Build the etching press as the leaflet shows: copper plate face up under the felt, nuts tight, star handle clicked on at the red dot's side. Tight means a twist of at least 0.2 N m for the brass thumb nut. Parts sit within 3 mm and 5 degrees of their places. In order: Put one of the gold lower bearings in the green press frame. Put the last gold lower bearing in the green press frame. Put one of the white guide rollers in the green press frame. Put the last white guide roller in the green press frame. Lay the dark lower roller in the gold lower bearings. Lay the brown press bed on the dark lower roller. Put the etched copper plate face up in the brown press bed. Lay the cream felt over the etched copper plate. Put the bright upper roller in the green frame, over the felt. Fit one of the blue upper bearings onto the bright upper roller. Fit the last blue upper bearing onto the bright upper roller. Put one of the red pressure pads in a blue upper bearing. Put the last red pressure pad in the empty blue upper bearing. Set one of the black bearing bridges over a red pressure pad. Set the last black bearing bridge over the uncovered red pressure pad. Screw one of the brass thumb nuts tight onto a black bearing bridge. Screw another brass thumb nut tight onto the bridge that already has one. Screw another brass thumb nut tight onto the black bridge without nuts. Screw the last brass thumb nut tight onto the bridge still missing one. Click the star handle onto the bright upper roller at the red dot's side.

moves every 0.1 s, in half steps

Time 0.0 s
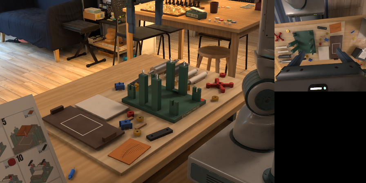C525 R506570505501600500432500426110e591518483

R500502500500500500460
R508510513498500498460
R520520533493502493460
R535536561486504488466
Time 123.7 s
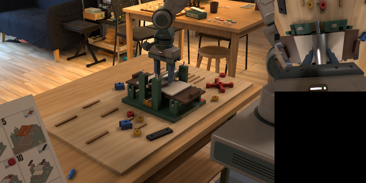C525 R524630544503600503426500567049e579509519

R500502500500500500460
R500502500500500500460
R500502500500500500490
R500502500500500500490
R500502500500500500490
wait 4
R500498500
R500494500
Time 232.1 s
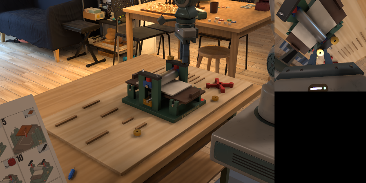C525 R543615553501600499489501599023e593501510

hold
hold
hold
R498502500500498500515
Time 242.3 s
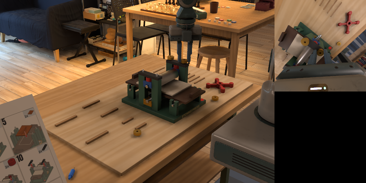C525 R542615554501600499600499504023e627534546

R500502498500570500500
R500502498500604500500
R498502498500618500500e477446461
R498502498500620498500
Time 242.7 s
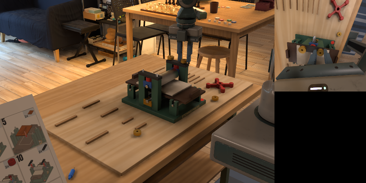C525 R543615554500600499584499446023e624526541

R498502498500620498500
R496502501500618498500e468450457
R496502501500618498500
R496504501500620500500e466456457
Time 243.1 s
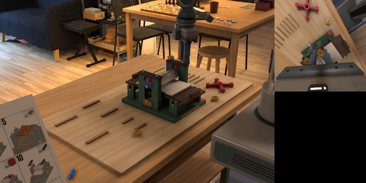C525 R543615553501600499517499401023e618517533

R496502501502620500500
R494504501502620500500e462462456
R494504503502620500500
R494504503500620500500
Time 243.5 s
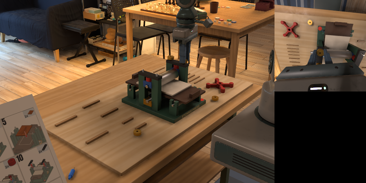C525 R543615553501600499438500421023e610509524

R494504503500620500500e465472461
R494504503502620500500
R496504503502618500500
R496504503502618498500e470484467
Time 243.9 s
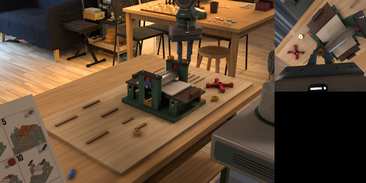C525 R543615553501600499400500493023e602504517

R496504503500620498500
R496504503500620500500
R496504503502620500500
R498504502502620498500e478488477
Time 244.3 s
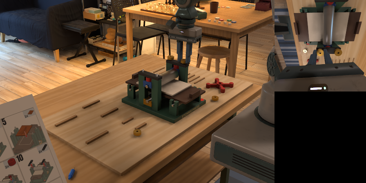C525 R543615553501600499427501569023e596502512

R498504502502620498500
R498504502500620500500
R498504502500620500500
R498504502500594500500
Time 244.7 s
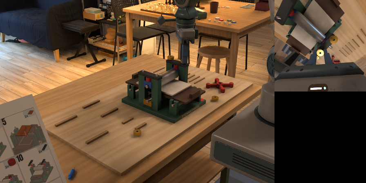C525 R542615553500600499502501600023e592501509

R500504500500552500500
R500504500
hold
hold
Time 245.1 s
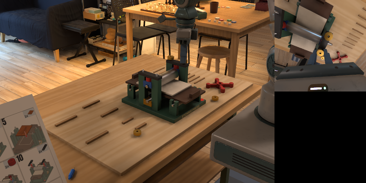C525 R542615553500600499523501597024e591501508

R500504500500502498510
hold
hold
hold
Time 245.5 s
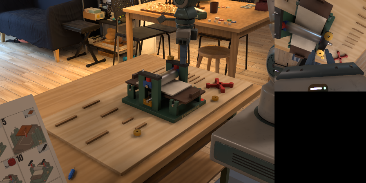C525 R542615554501600499524501597034e590501508

hold
hold
R497476496500498500500
R494454489500490500503
R478456465500460502500e516484463
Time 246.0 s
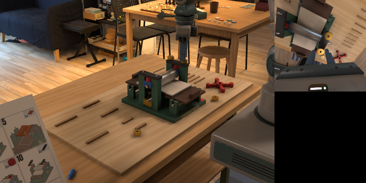C525 R542611553501600499522501598037e591499505

R461480440500432502500e509488470
R449500426500414500500e500492478
R446508420500408500500e493496483
R445514418500406500500e490498490
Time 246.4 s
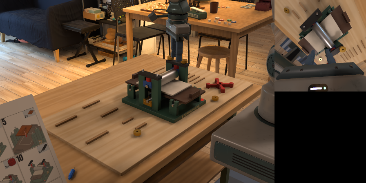C525 R534608541501600500476501597037e591498501

R448514420500406500500e489500494
R448514420500408500500e486500500
R446512420500408502500e485504505
R446514420500408502500
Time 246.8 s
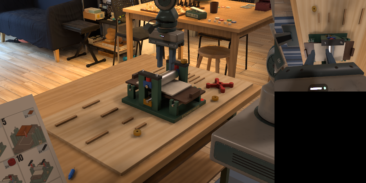C525 R522610523501600500417500556037e588499502

R447516418500408500500
R447522418500408500500
R446526420500408500500e463522531
R446538420500408500500
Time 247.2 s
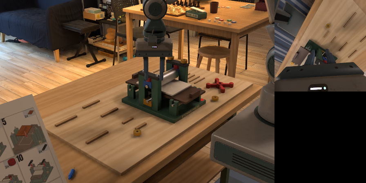C525 R512614507500600501400500494037e581502506

R448548422500410500500
R453560429500418500500
R461570438500430500500e430548530
R470584452500446500500e429552526
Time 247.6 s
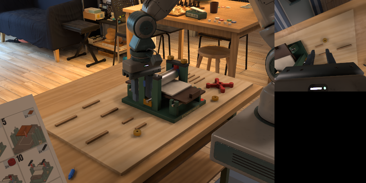C525 R503625493501600501420501441037e567511513

R478590465500462502500e434550519
R486582480500478502500
R494566491500488502500
R500540498
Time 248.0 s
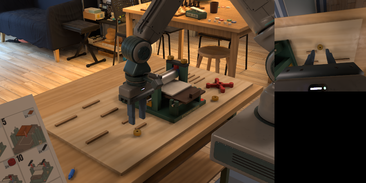C525 R499641488500600501433501426037e554521516

R502518500
hold
hold
hold
R500518500500500498500
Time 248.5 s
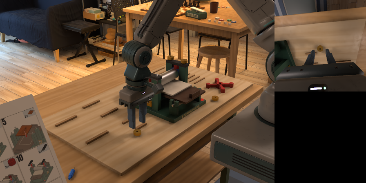C525 R500643488500600501433500426037e553522516

R500534500
R500540500
R500534502
R500526500
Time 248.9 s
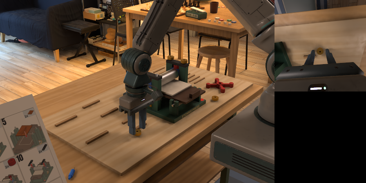C525 R500649488501600501433501426037e549525516

R500520500
hold
hold
hold
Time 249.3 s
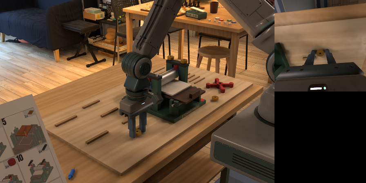C525 R500651488500600501433501426037e548526516

R500502500500500500463
hold
hold
hold
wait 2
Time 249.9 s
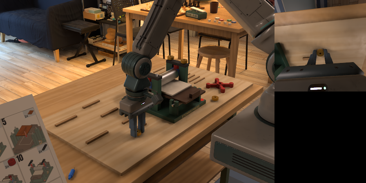C525 R500651488500600501433501426025e548526516

R500478502
R500450502500498500500e540472507
R502424510500484500500
R504416522500466498500
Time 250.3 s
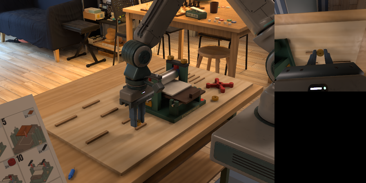C525 R500640489500600501439501421025e554522517

R502418536498442498500
R504426546498424498500
R507440554500414500500e565500550
R508452556500410500500
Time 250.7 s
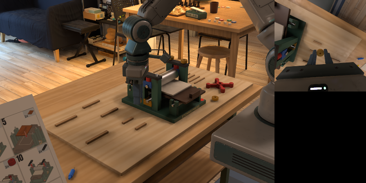C525 R501626498501600500486500401025e567519525

R506464558500410500500
R506470558500410498500
R508474556500410498500e543526547
R505474554500408500500e541532550
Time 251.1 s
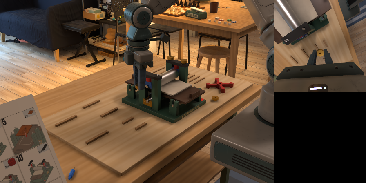C525 R502620508501600500540499408025e576524535

R506476556500408500500e541534548
R506476556500410500500
R507478554500410500500
R507476554498410500500
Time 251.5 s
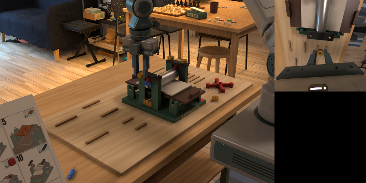C525 R503614520501600500590499457025e583531543

R508476556498408500500e530536533
R506478556500410500500e526540534
R505484552500414500500
R506492548500420500500
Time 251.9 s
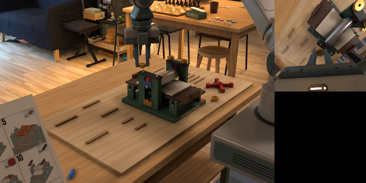C525 R504610529502600499600499509025e588539550

R504508536500442500500
R504520522500464500500
R501518508500484500500
hold
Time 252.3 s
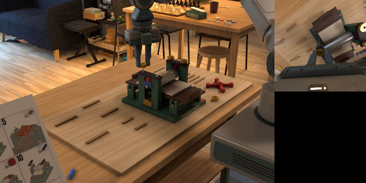C525 R504612535502600499592499538025e590543553

hold
R498506498500500502500
R498508498
R498510500
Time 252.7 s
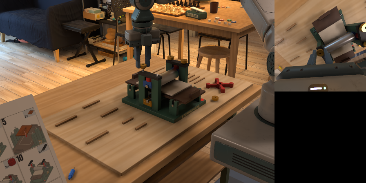C525 R504613534501600499592499538025e590543553

R500510500
R500510500
R500510500
R500508500
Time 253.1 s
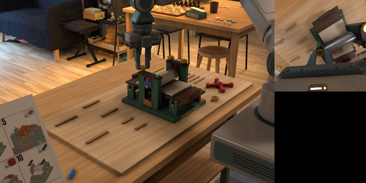C525 R504614534501600499592499538025e589544554

R500508500e501508504
R500508500e501508504
R500508500e500504502
Re502496498
hold
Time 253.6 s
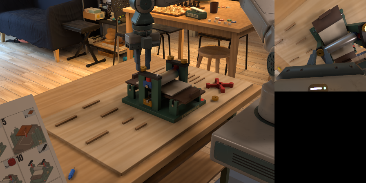C525 R504615534501600499592499539025e589546554

hold
hold
R500506500500544500500
R500506500500588500500
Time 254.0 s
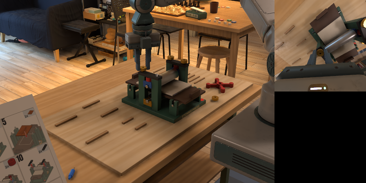C525 R504615534501600499598500521025e589544554

R498506500500614500500e498456476
R498506500500616500500
R498506500500618500500
R498506500500618498500e494452466
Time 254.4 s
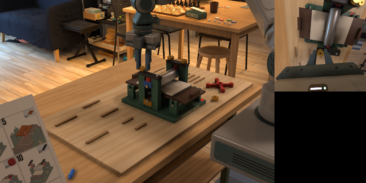C525 R505615534500600499583499445025e589535548

R498506500500618498500
R496506501500618500500e490456465
R496506501502618500500
R496506501500616500500e487458460
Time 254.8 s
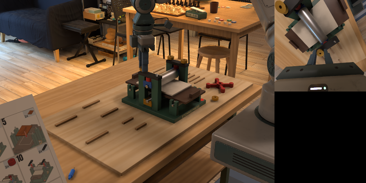C525 R505615534500600499528499404025e587527542

R494506501500616500500
R494506501500618500500e485462458
R494506501500618500500
R494506501500618500500e483466458
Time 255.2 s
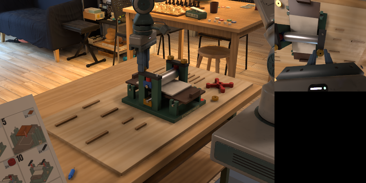C525 R505615534501600499442500419025e584519534

R494506501502618500500
R494506501502618500500e481470459
R494506501500618500500
R494506501500618500500
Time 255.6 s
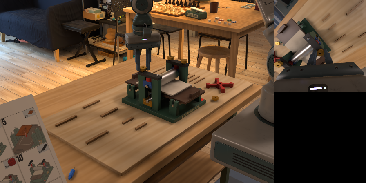C525 R505615534501600499401501486025e580514526

R494506503500616500500e483478458
R494506503502616500500
R496506503502618500500e483484462
R496506503502618500500
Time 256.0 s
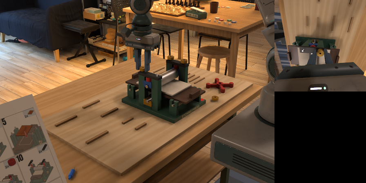C525 R504615534501600500421501562025e576510518

R496506501500618500500
R496506501500618500500e484486468
R496506501502618500500
R496506501500610500500e479488461
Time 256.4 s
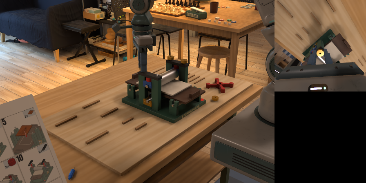C525 R504615534501600499490501600025e572508512

R496506501500572500500
hold
R498506500500506500500
hold
hold
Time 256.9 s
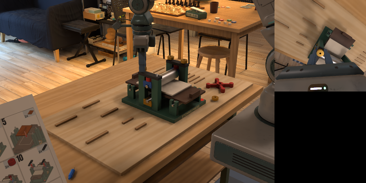C525 R504615534501600499512501599025e570507508

R498506500500500500513
hold
hold
R500502500
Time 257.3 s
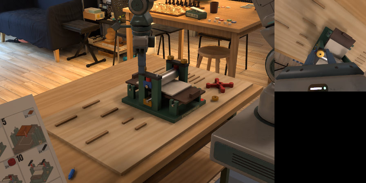C525 R504616534502600499512501599038e570507509

R500502500500476500500
R500502500500434502500
R500502500500400502500
R500500500500386500500
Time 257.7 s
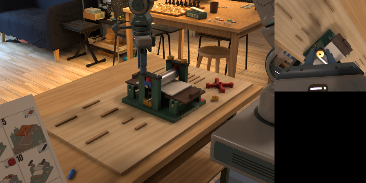C525 R504616534501600500474501597038e571507510

R500502500500384500500e521508529
R500502500498384500500
R502502502498384500500
R500500500500384500500e522510531
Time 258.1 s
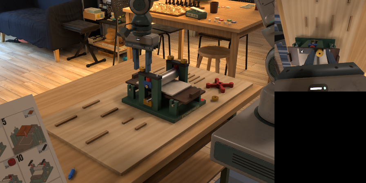C525 R504615534501600499418501557038e575510516

R500502500500384500500
R502502500498384500500
R500502502498386500500
R500502500500386502500e523518537
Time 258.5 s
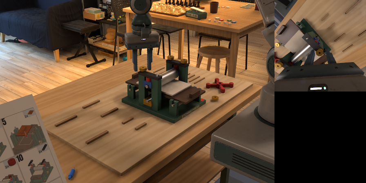C525 R504615534501600499405501470038e578513523

R500502500500384502500
R502502500500384500500
R500502500500384500500e521528539
R500502500500384500500
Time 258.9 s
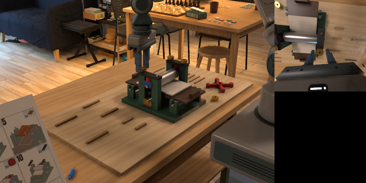C525 R504615534501600500456500410038e582518531

R500502502498384500500
R500502500500384500500e517532538
R500502500500386500500
R502502500500386500500
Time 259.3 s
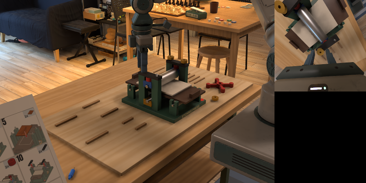C525 R504615534501600500525500403038e586525540

R502502502500384500500e516540536
R500502500500384500500
R500504502498384500500
R500502500498384502500e509540531
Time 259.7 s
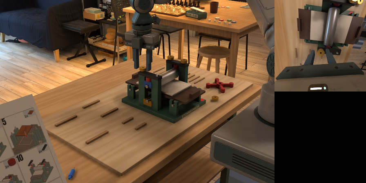C525 R504615535501600499591499459038e588533547

R500502498500384502500
R500502500500384502500e507540527
R500502500500408500500
R500504500500452500500
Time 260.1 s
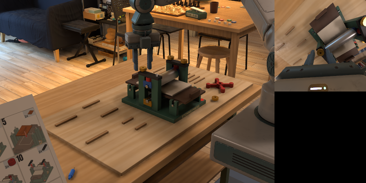C525 R504615534501600499594500533038e589542552

hold
hold
hold
R500502500500500500462
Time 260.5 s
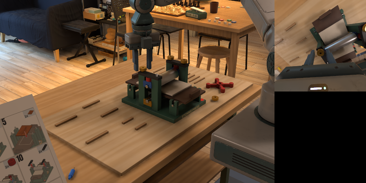C525 R504615534501600500592500539038e589542553

hold
hold
hold
R500502500500508500500
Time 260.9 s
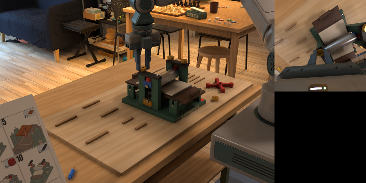C525 R504615534501600500592499539023e589542552

R500502500500548500500e500482490
R500502498500592500500
R500502498500618500500e497454470
R498502498500622500500
